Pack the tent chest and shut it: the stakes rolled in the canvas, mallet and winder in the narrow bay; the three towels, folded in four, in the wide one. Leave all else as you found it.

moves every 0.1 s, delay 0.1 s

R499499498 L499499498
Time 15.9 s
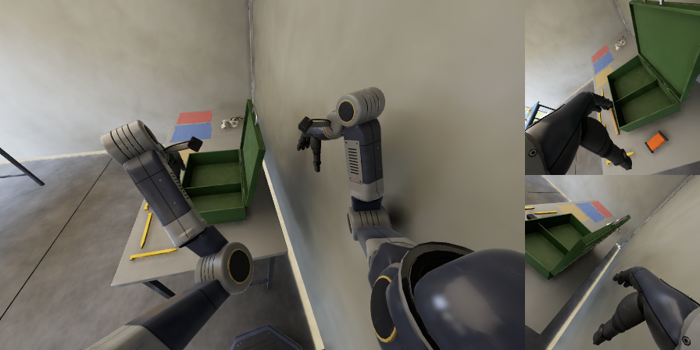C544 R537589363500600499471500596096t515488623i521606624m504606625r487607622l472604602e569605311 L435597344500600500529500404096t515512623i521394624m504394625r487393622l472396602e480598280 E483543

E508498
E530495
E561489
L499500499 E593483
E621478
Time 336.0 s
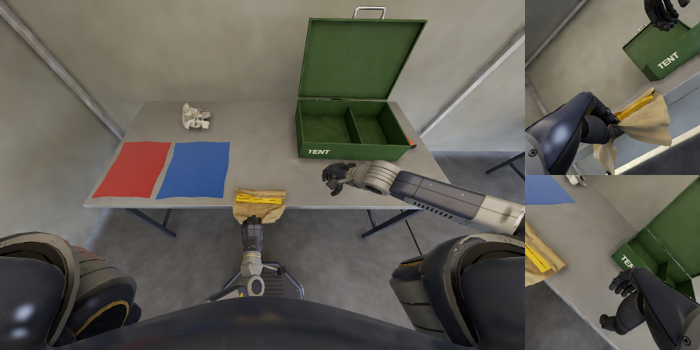C557 R562645329501600495480505598050t515514624i521579625m504579625r487580622l472581609e624567258 L494677306501564577500577436000t514460625i522450625m503452625r488453622l473451610e433627217 E500557

L500505502
L499503501t503473489
L499502500t503480492i498509496m501502498r500497500l499497500
L499502500t501490496i498501499m501499499r500495500l499495500
Lt501506499i499489501m501488500r500488500l499485501
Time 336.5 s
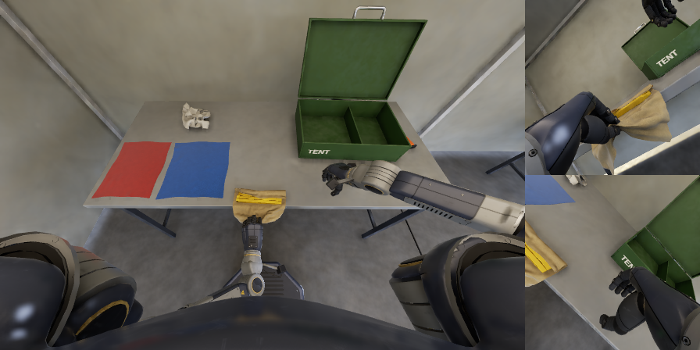C557 R562645329501600495480505598050t515514624i521579625m504579625r487580622l472581609e624567258 L494680307500564577500577436000t514461625i522450625m503451625r488453622l473451610e434628219 E500557

L500501500t501499499i499495500m501495501r500495500l500495500
Lt502508500i500491498m500488501r500490500l500492500
Lt500510500i500488499m500490500r500491500l501492499
L499500499i500490500m500491500
Lr500494500l501494499
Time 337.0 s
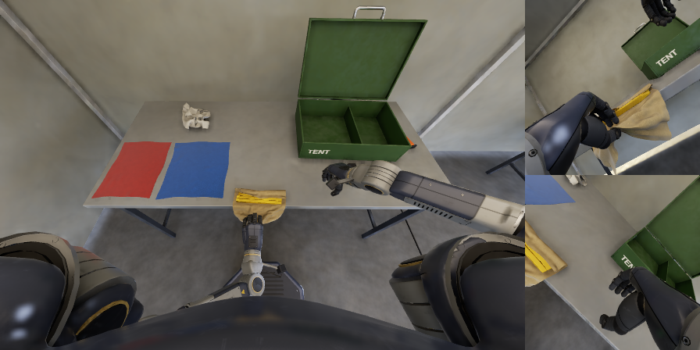C557 R562645329501600495480505598050t515514624i521579625m504579625r487580622l472581609e624567258 L494680308500564577500577436017t515469624i521437625m504436625r488438622l472436610e434628220 E500557

hold
Lt500504500i500497500m500497500r500495500l500496500
L499500498i500496500m500496500l500496500
Lt500504500r500496500l500496500
L498499496t500505500i500495500m500495500r500495500l500495500
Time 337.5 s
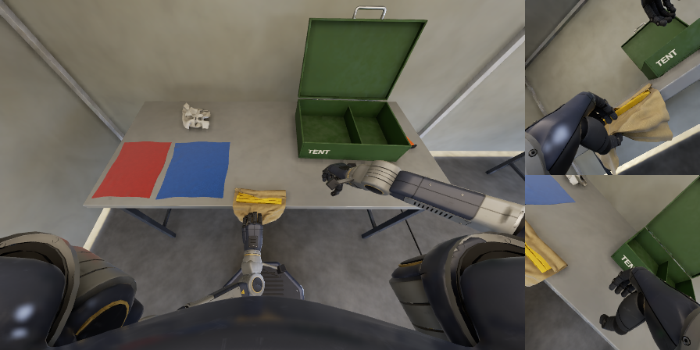C557 R562645329501600495480505598050t515514624i521579625m504579625r487580622l472581609e624567258 L494681308500564577500577436027t515474624i521432625m504432625r487432622l473430609e434628220 E500557

L496499494
L495499493500501500500t500507500i500493500m500493500r500493500l500493500
L494499493t500504500i500497500m500497500r500497500l500497500
L491499494500501500500t500507500i500493500m500493500r500493500l500494500
L488500496500503500500t501503500i500497500m500497500r500497500l500497500
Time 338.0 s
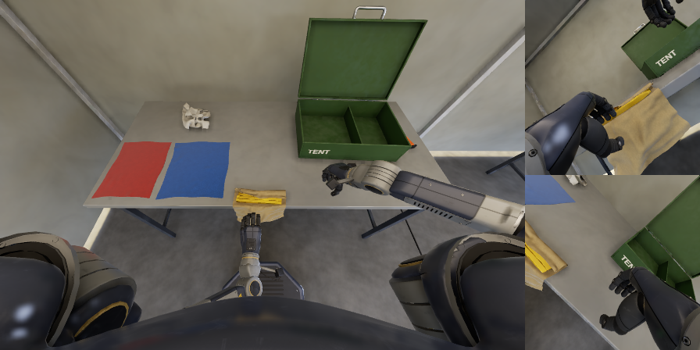C557 R562645329501600495480505598050t515514624i521579625m504579625r487580622l472581609e624567258 L492680305501564577499577436042t514482624i521425625m504424625r487424622l473422609e431627216 E500557

L480500498500505500500t501508500i500492500m500493500r500492500l500493500
L473500499500506500500t500503500i500497500m500497500r500497500l500497500
L472500500500505500500t500505500i500495500m500495500r500495500l500497500
L475500501501505499500t500503500l500497500
L479500504501505499500
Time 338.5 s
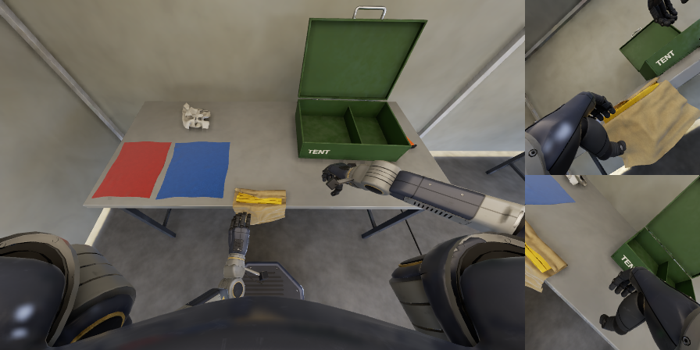C557 R562645329501600495480505598050t515514624i521579625m504579625r487580622l472581609e624567258 L480681304508565576493576436057t515489624i521417625m504417625r487416622l472415609e423622211 E500557

L481500506500504500500
L484501507500503500500
L489501506500502500500
L494500503500501500500
hold
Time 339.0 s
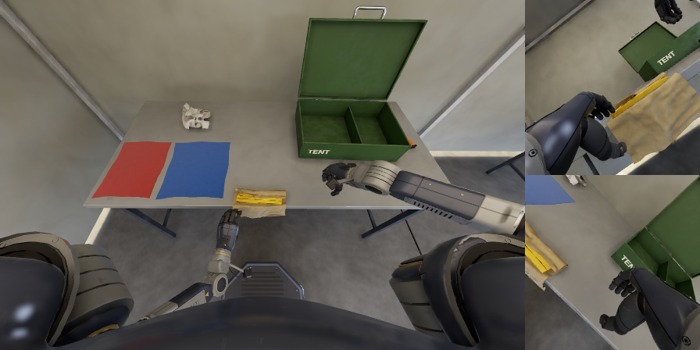C557 R562645329501600495480505598050t515514624i521579625m504579625r487580622l472581609e624567258 L472681308514565575489576436060t515491624i521416625m504416625r487415622l472413609e418620212 E500557

hold
hold
hold
hold
L500500499
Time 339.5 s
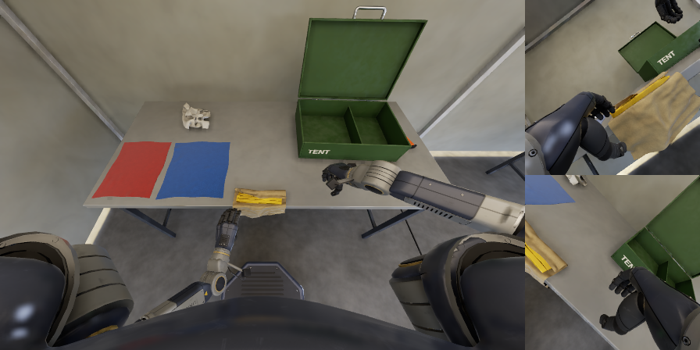C557 R562645329501600495480505598050t515514624i521579625m504579625r487580622l472581609e624567258 L472681308514565575489576436060t515491624i521416625m504416625r487415622l472413609e418620212 E500557

L500500498
hold
hold
hold
hold
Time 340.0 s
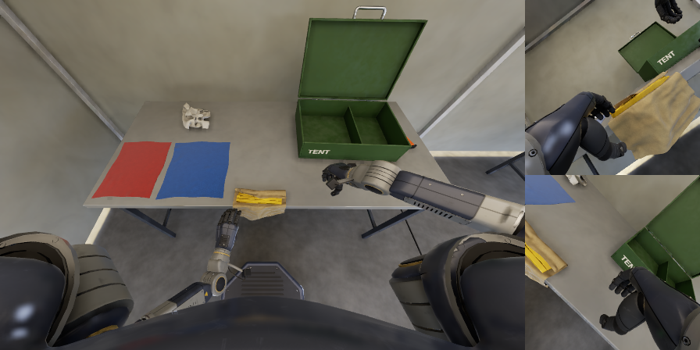C557 R562645329501600495480505598050t515514624i521579625m504579625r487580622l472581609e624567258 L472681307514564575489576436060t515491624i521416625m504416625r487415622l472413609e418620212 E500557

R499499499
R496498502501499500500
R490495508503498500500
R483491514505497501500e496511510
R475488520507496501500e493518515
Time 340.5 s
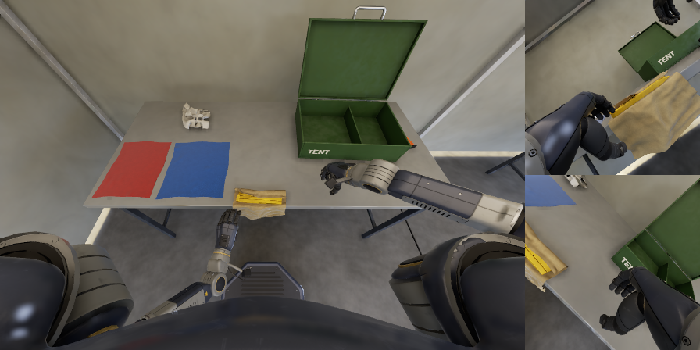C557 R559643332501600498478502597050t515514624i521579625m504579625r487580622l472581609e623570261 L472681308514564575489576436060t515491624i521416625m504416625r487415622l472413609e418620212 E500557

R468484524508495501500e490522520
R461480527510495502500e486526524
R455476529511495504500e481530526
R450473528512495505500e475534527
R448471526512497506500e470536527
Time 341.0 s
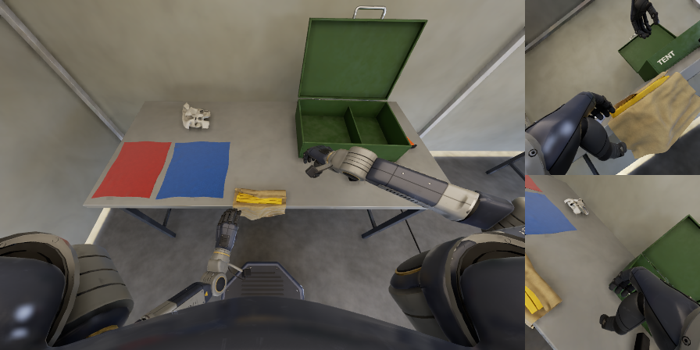C557 R539633347495599515469485594050t515514624i521579625m504579625r487580622l472581609e614584274 L472681307514565575489576436060t515491624i521416625m504416625r487415622l472413609e418620211 E500557

R448470523511499507500e464538526
R448472519509500507500e459540522
R451476515507502508500e454541517 Le503500498
R456481510505504509500e451540511
R462489505503505508500e450538504
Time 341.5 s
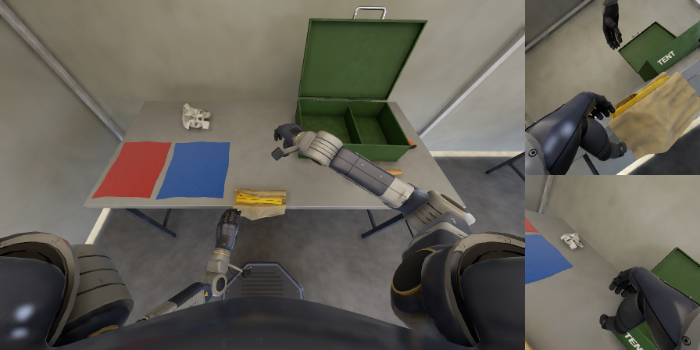C557 R511619359482594530473466590050t515514624i521579625m504579625r487580622l472581609e591605285 L473681307514565575489576436060t515491624i521416625m504416625r487415622l472413609e419620211 E500557

R467498501500506507500e450535497
R472507497497507506500e450532490
R478517492494508504500e453529484
R483526487492509501500e458525479
R488533483491508499500e463522475
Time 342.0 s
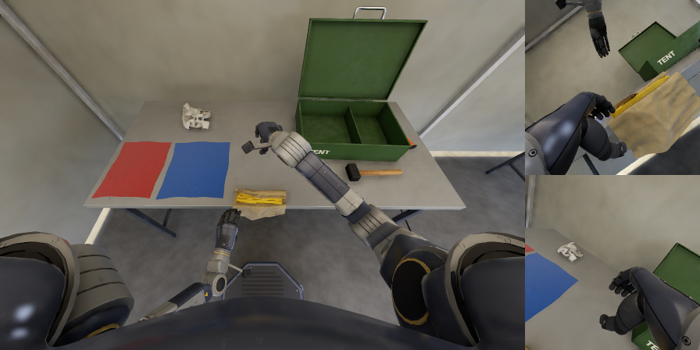C557 R495622358476593527488470595050t515514624i521579625m504579625r487580622l472581609e566622279 L473681307514565575489576436060t515491624i521416625m504416625r487415622l472413609e419620211 E500557

R493537480490507498500e469519473
R498540477490507496500e475515472
R501539475491507494500e481512473
R504538475491506493500e486509474
R506534476492504493500e490507477
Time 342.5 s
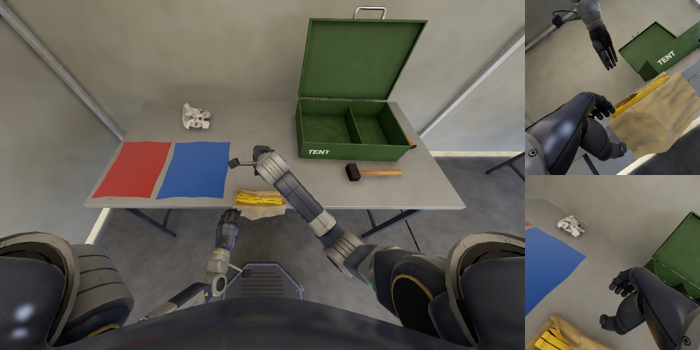C557 R493644345486598512500488599050t515514624i521579625m504579625r487580622l472581609e553630264 L473681307514564575489576436060t515491624i521416625m504416625r487415622l472413609e419620211 E500557

R507530478493503493500e493505479
R508526481494503493500e495504483
R508520484496502495500e498503487
R507514488497502496500e500502490
R505508492
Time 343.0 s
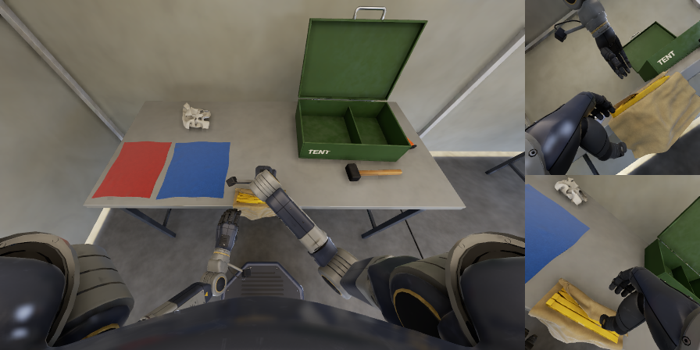C557 R498658335498600501505499600050t515514624i521579625m504579625r487580622l472581609e551632255 L473681308514564575489576436060t515491624i521416625m504416625r487415622l472413609e419620211 E500557

R502503496499500499500
hold
hold
hold
hold
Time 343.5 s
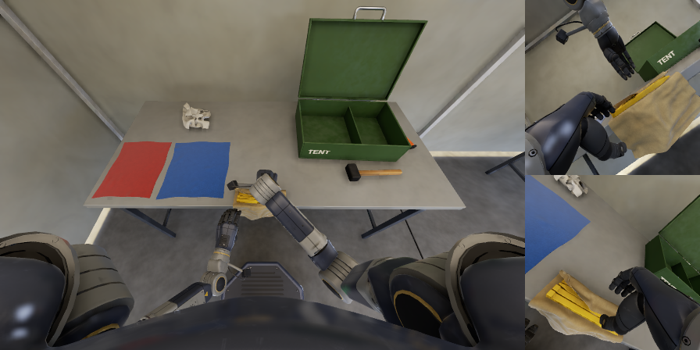C557 R499660334500600500505500600050t515514624i521579625m504579625r487580622l472581609e551632255 L473681308514564575489576436060t515491624i521416625m504416625r487415622l472413609e419620211 E500557

hold
R501499499
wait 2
R500502499t500499500i500502500m500502500r500502500l500502500
R498504499t500496500i500504500m500504500r500504500l500504500
R496505499t500495500i500506500m500505500r500506500l500506500
R495506499i500503500r500503500l501503500
R495508499t500494500i500506500m500506500r500506500l501503500
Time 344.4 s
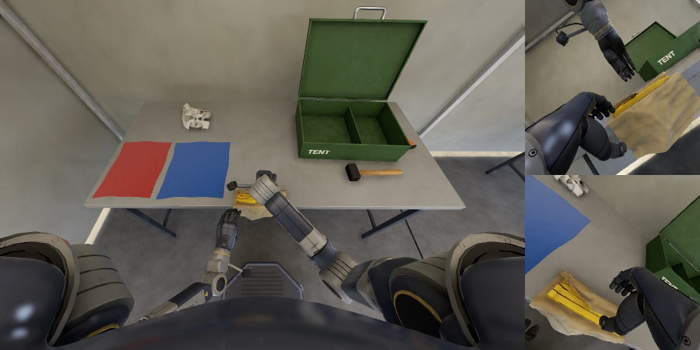C557 R497662334500600500505500600058t515510624i521584625m504583625r487584622l472587609e551632255 L473681307514564575489576436060t515491624i521416625m504416625r487415622l472413609e419620211 E500557

R495508499501500500500t500497500i500503500m500503500r500503500l500502500
R495508499t500493500i500507500m500506500r500507500l500506499
R495509499t500497500i500502500m500503500r500502500l500502500
R496509499t500494500i500505500m500506500r500505500l500505498
R497510499t500497500i500502500m500503500l500502499
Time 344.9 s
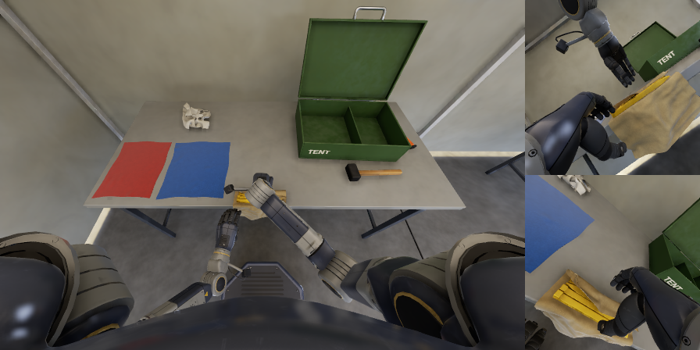C557 R495667334500600500505500600071t515504624i521590625m504590625r487590622l472591608e551632255 L473681307514564575489576436060t515491624i521416625m504416625r487415622l472413609e419620211 E500557

R498511499t500495500i500505500m500505500r500505500l500505498
R498511499m500503500
R498511499t501497500i500504500m500503500r500503500l500503499
R498510499
R499509499
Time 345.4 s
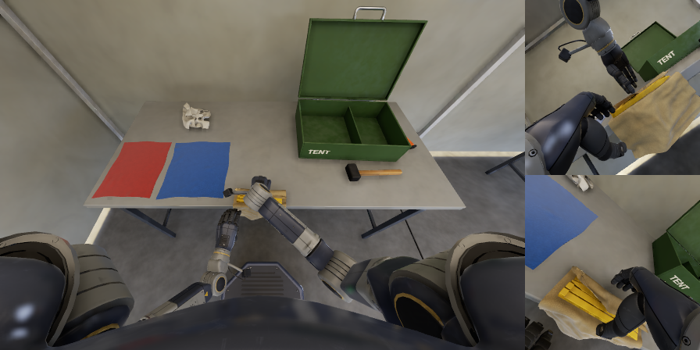C557 R493672334500600500506500600082t515498624i521595625m504595625r487596622l472597606e551632255 L473681307514564575489576436060t515491624i521416625m504416625r487415622l472413609e419620211 E500557

R500507499
R501506499
R501506499
R500505499
R500503499
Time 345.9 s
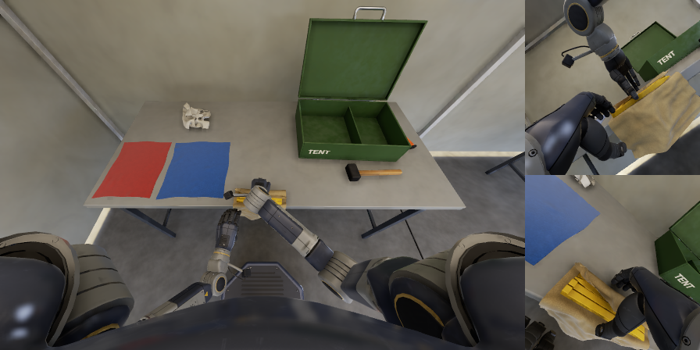C557 R493677334500600500506500600083t515498624i521596625m504596625r487596622l472597606e551632255 L473681307514564575489576436060t515491624i521416625m504416625r487415622l472413609e419620211 E500557

hold
hold
hold
Rt500507500i500495500m500495500r500496500l500496502
hold
Ri500495500m500495500r500496500l500496502
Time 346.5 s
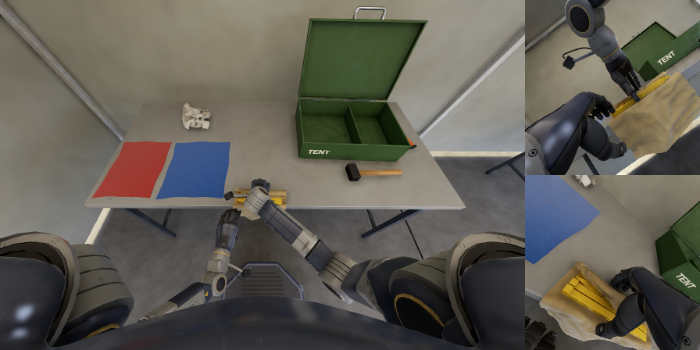C557 R493678334500600500506500600075t515503624i521593625m504592625r487594622l472594607e551632255 L473681307514564575489576436060t515491624i521416625m504416625r487415622l472413609e419620211 E500557

Rt500506500i500495500m500495500r500496500l500496502
Rt500506500i500495500m500495500r500496500l500496501
Rt500506500i500495500m500495500r500496500l500495501
Rt500505500i500495500m500495500r500495500l500494500
Rt500505500i500495500m500495500r500495500l500494500
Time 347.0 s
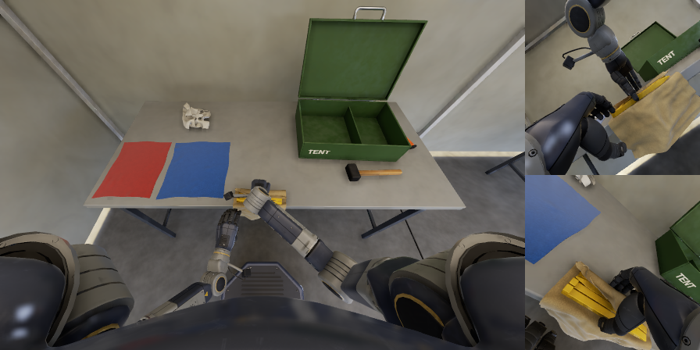C557 R493678334500600500506500600060t515510624i521585625m504585625r487588622l472587609e551632255 L473681307514564575489576436060t515491624i521416625m504416625r487415622l472413609e419620211 E500557

Ri500495500m500495500r500495500l500495500
Rt500504500i500495500m500495500r500495500l500494500
Rt500499500i500495500m500495500r500495500l500494500
Ri500495500m500495500r500495500l500495500
Ri500495500m500495500r500495500l500495500
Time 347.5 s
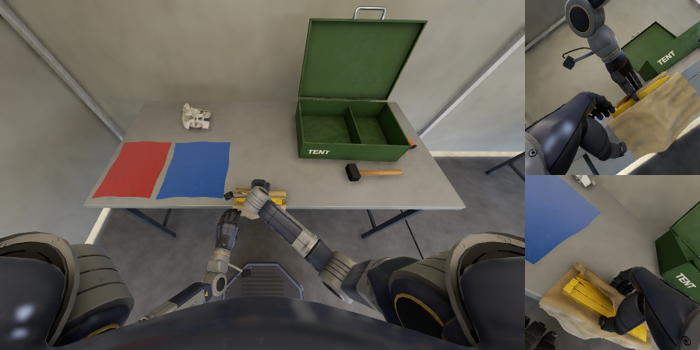C557 R493678334500600500506500600054t515510624i521579625m504580626r487580622l472577609e551632255 L473681307514564575489576436060t515491624i521416625m504416625r487415622l472413609e419620211 E500557

Ri500495500m500495500r500495500l500495500
Ri500495500m500494500r500495500l500495500
Ri500495500m500494499r500494500l500495500
Rt499503500i500494500m500494499r500494500l500495500
Rt499503500i500494499m500494499r500494499l500495500
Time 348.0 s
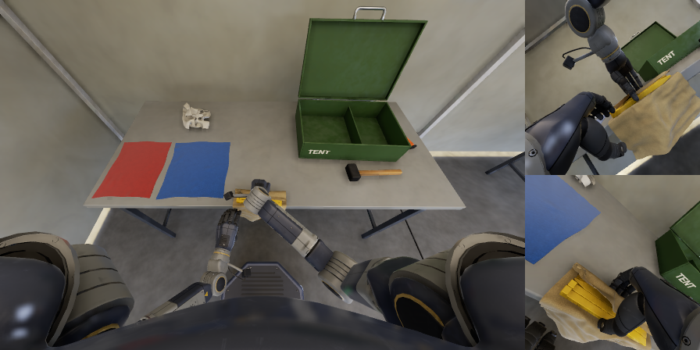C557 R493678334500600500506500600053t516506624i521574626m504575626r487574622l472570609e551632255 L473681307514564575489576436060t515491624i521416625m504416625r487415622l472413609e419620211 E500557

Ri500494500m500494500r500493499l500495500
Rt499504501i500494500m500494500l500495500
Rt499504501i500494500m500494500r501494500l500495500
Rt500504500i500493499m500493499r501494500l501495500
Rt500502500i500492499m501493499r500494500l501495500
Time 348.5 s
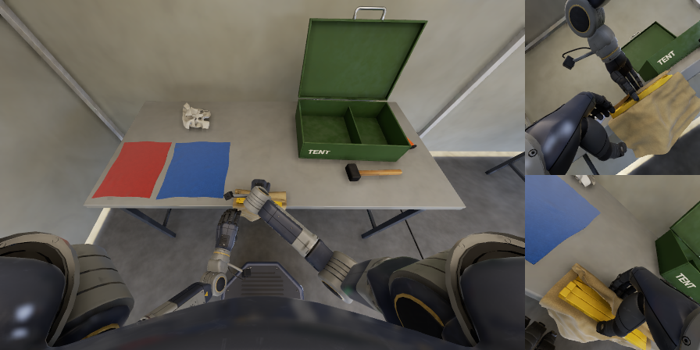C557 R493678334500600500506500600053t515501624i521569626m503569626r488569622l472562609e551632255 L473681308514564575489576436060t515491624i521416625m504416625r487415622l472413609e419620211 E500557

Rm501493499r500493499l500495500
Ri499495499m500493499r500493499l500495500
Rt499503500i499499499m500493499r500493499l500495500
Rm500495499r500493499l500495500
Rt499509501i500495499m500497498r501496499l500505500
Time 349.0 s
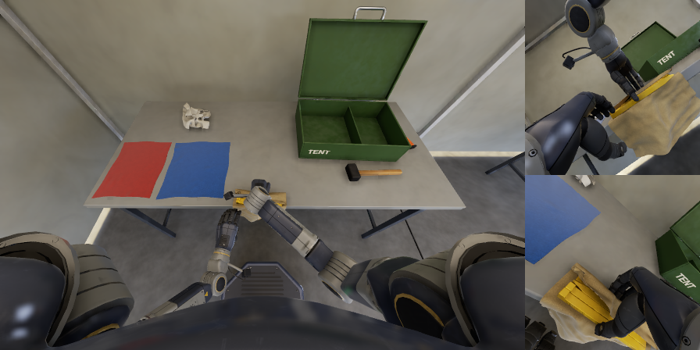C557 R493677334500600500505500600052t517499624i521567625m504565627r487564623l472554609e551632255 L473681308514564575489576436060t515491624i521416625m504416625r487415622l472413609e419620211 E500557

Rt499516501i500492499m500495498r501496499
Rt499524500i500488497m500494497r501495498
Rt499526500i500488497m501493498
Rm501494497
hold
hold
hold
Rr500496499
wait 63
R501500503500499500500
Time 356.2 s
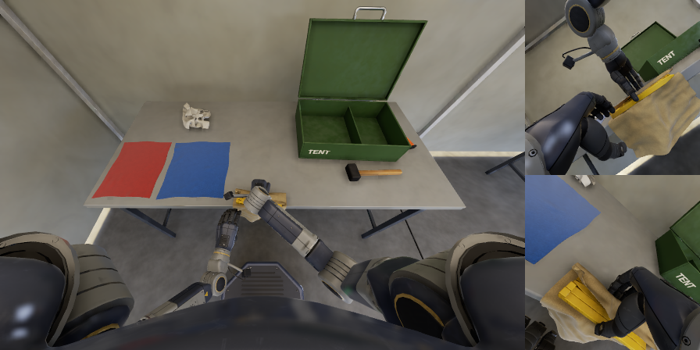C557 R493677334500600500506500600051t517499624i521565626m504565625r487564622l472561609e551632255 L473681308514564575489576436060t515491624i521416625m504416625r487415622l472413609e419620211 E500557

R501499506500498500500
R501499509500497500500
R500499510501497500500
R501498511501497500500
R501499510500497500500
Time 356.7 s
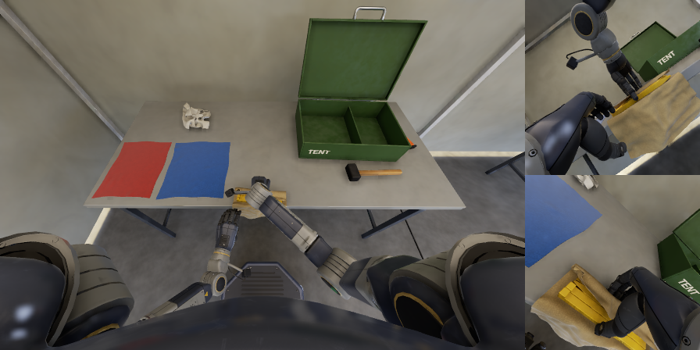C557 R493677339500600500501500600051t517499624i521565626m504565625r487564622l472561609e550631257 L473681307514564575489576436060t515491624i521416625m504416625r487415622l472413609e419620211 E500557

R501499510500497500500
R502499511501497500500
R503499511
R502499511500498500500
R502499511
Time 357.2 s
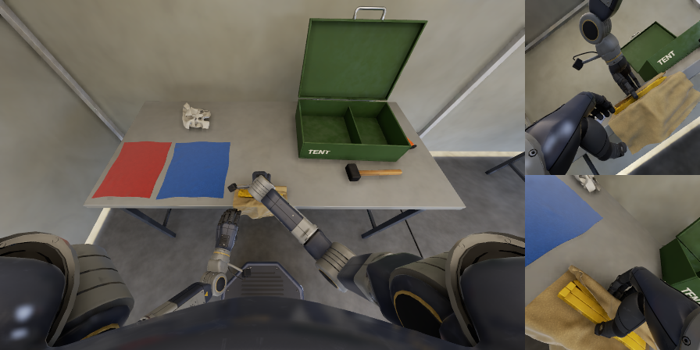C557 R494677345500600500496500600051t517499624i521565626m504565625r487564622l472561609e549630261 L473681307514564575489576436060t515491624i521416625m504416625r487415622l472413609e419620211 E500557

R502500510i499488496
R502500510
R501499511
R501499511m500494498r501495498
R501500510
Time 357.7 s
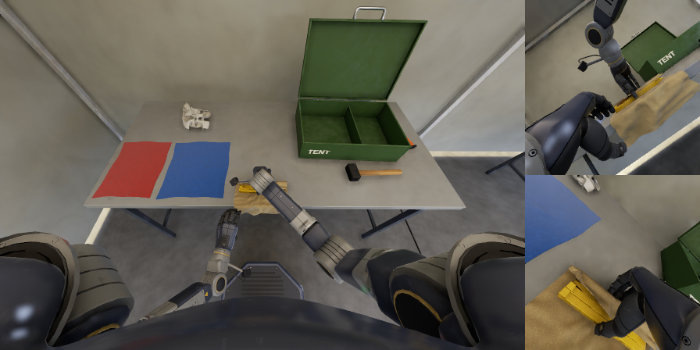C557 R494677350500600500495500600051t517499624i521565626m504565625r487563622l472561609e549629265 L473681307514564575489576437060t515491624i521416625m504416625r487415622l472413609e419620211 E500557

R501500507
R501500505r501496499
hold
hold
hold
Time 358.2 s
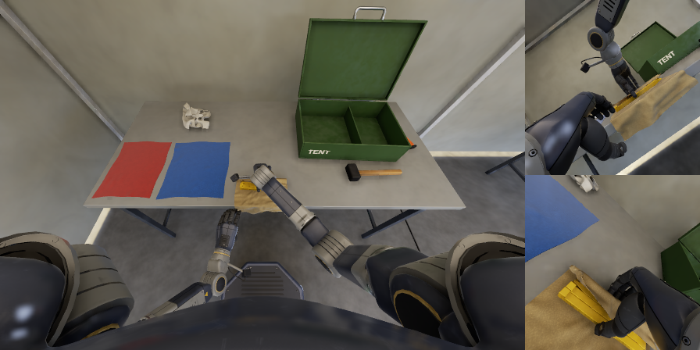C557 R494677354500600500495500600051t517498624i521565625m504565625r488563622l472561609e548628268 L473681307514564575489576436060t515491624i521416625m504416625r487415622l472413609e419620211 E500557

hold
hold
hold
hold
hold
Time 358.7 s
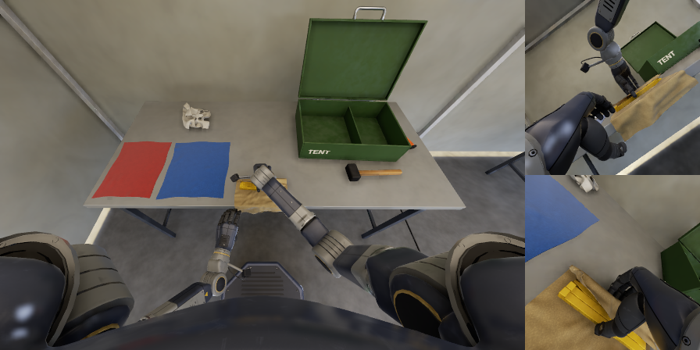C557 R494677354500600500495500600051t517499624i521565625m504565625r488563622l472561609e548628268 L473681307514564575489576436060t515491624i521416625m504416625r487415622l472413609e419620211 E500557

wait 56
R500500502
R500500505
R501499508501501500500
R501499510501502500500
R501500511
R500500510500501500500
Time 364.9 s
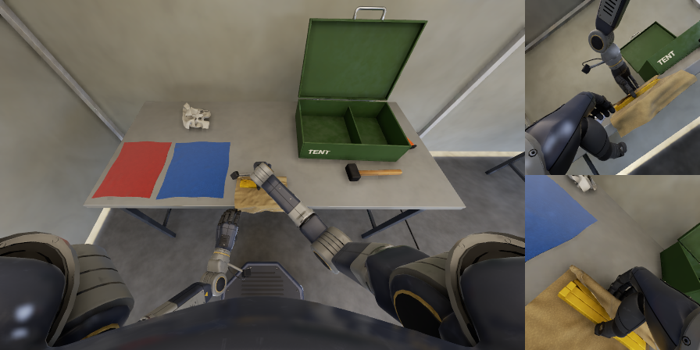C557 R495677357500600500497500600051t517498624i521565625m504565625r488563622l472561609e547627271 L473681307514564575489576436060t515491624i521416625m504416625r487415622l472413609e419620211 E500557

R501499510500502500500
R501500509
R501500508
R501500505501501500500
R501500503
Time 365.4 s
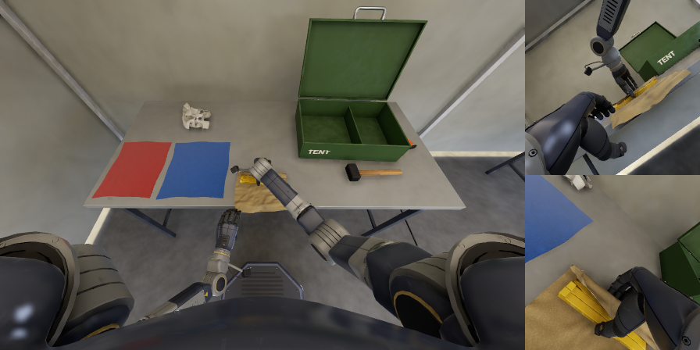C557 R495677363500600500499500600051t517498624i521565625m504565625r488563622l472561609e545625275 L473681307514564575489576437060t515491624i521416625m504416625r487415622l472413609e419620211 E500557

hold
hold
R500500499
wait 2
Rt499522500i500494498m500499499r500501500l499505501
Rt498511501i500511501m500514501r499516501l499519502
Rt498501501i500527501m500528501r500525501l498528500
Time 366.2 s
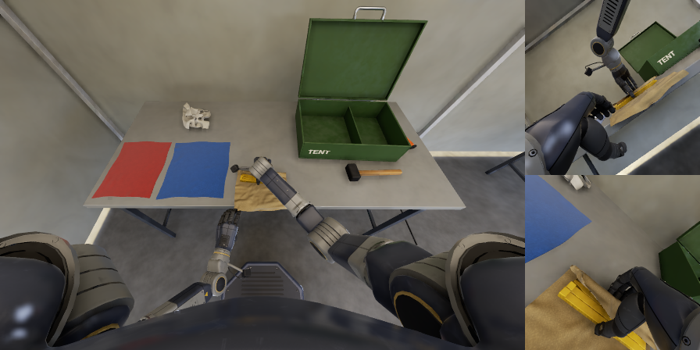C557 R494677363500600500500500600051t517499624i521566626m504565625r488564622l472562609e545625276 L473681307514564575489576436060t515491624i521416625m504416625r487415622l472413609e419620211 E500557

Rt499496500i500528499r500528499l499525497
Rt499492499i500521498m500519499l501516496
Rt500496499i500508498r500510498l502509496
Ri500502500m500504499
Ri500499500l501505498
